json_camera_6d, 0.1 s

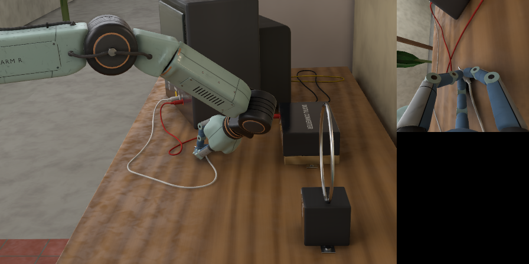R 9 38 1463, -47 32 82, 39 91 -13, 5, tips 0 -8 144, 11 3 145, -11 4 145. Base. Camera 569, -6 -93 -35
{"arm": {"position": [0.009, 0.038, 1.463], "rotation": [0.795, -0.256, 0.550, 0.385, 0.913, -0.133], "gripper": 0.005, "thumb": [0.000, -0.008, 0.144], "index": [0.011, 0.003, 0.145], "middle": [-0.011, 0.004, 0.145]}, "base": [0.000, 0.000, 0.000]}

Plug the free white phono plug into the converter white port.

{"arm": {"position": [0.009, 0.037, 1.463], "rotation": [0.796, -0.256, 0.549, 0.385, 0.913, -0.133], "gripper": 0.000, "thumb": [0.000, -0.006, 0.142], "index": [0.001, 0.000, 0.140], "middle": [-0.001, 0.001, 0.141]}, "base": [0.000, 0.000, 0.000]}
